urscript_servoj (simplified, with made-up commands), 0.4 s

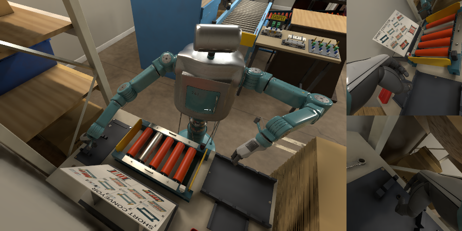R joints 62 43 -52 42 26 -79 94, 544 -595 20, 0 -1 -100, -6 -100 1, 13, tips 17 27 107, 17 67 108, 6 43 74. L joints 102 68 -87 114 93 -58 2, 479 241 247, 0 -1 -100, -71 70 -1, 20, tips 15 -29 125, 21 -64 125, 4 -64 125. Torso joints 306. Base. Camera 897 58 941, -62 -20 -76, -31 95 1
right: servoj([1.0822, 0.7527, -0.9143, 0.7391, 0.4575, -1.3827, 1.6423])
right: rq_move(221)
right: set_thumb([0.017, 0.027, 0.107])
right: set_index([0.017, 0.067, 0.108])
right: set_middle([0.006, 0.043, 0.074])
left: servoj([1.7741, 1.1841, -1.5177, 1.9980, 1.6266, -1.0187, 0.0428])
left: rq_move(202)
left: set_thumb([0.015, -0.029, 0.125])
left: set_index([0.021, -0.064, 0.125])
left: set_middle([0.004, -0.064, 0.125])
set_torso([0.306])
set_base([0.000, 0.000, 0.0000])

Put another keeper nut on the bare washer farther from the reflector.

right: servoj([1.0665, 0.7373, -0.9163, 0.7011, 0.4554, -1.3303, 1.6179])
right: rq_move(222)
right: set_thumb([0.018, 0.027, 0.106])
right: set_index([0.017, 0.066, 0.107])
left: set_thumb([0.015, -0.029, 0.124])
set_base([0.000, 0.000, -0.0004])
